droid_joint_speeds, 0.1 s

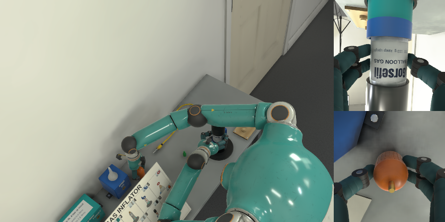R joints 102 11 -83 40 -90 78 -58, 586 49 37, 1 0 -100, 31 -95 0, 35, tips 0 -26 145, 12 25 146, -12 27 146. L joints 67 23 -67 110 -130 35 93, 322 -233 115, 0 -91 -41, 100 0 0, 41, tips 0 29 145, 12 -30 146, -12 -29 146. Torso joints 437. Base. Camera -88 671 1637, 36 -49 -80, -88 -47 -11

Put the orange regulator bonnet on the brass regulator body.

[0.10, 0.54, 0.01, 1.02, -0.04, 0.05, 0.15, 0.84, 0.000, 0.000, 0.000, 0.000, 0.000, 0.000, 0.000, 0.000, 0.000, 0.00, 0.00, 0.00, 0.00, 0.00, 0.00, 0.00, 0.79, 0.000, 0.000, 0.000, 0.000, 0.000, 0.000, 0.000, 0.000, 0.000, 0.000, 0.000, 0.000, 0.00]
